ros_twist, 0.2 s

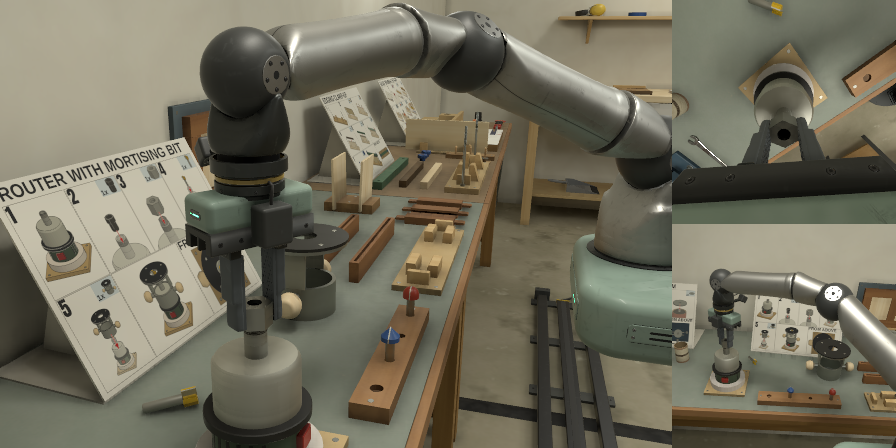R 461 547 187, 0 -1 -100, -54 -84 1, 30. Camera 218 1054 440, 29 -91 -29, -95 -31 0

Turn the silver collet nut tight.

twist: {linear: {x: 0.000, y: 0.000, z: 0.000}, angular: {x: 0.00, y: 0.00, z: -2.27}}
gripper: {position: 0.015}
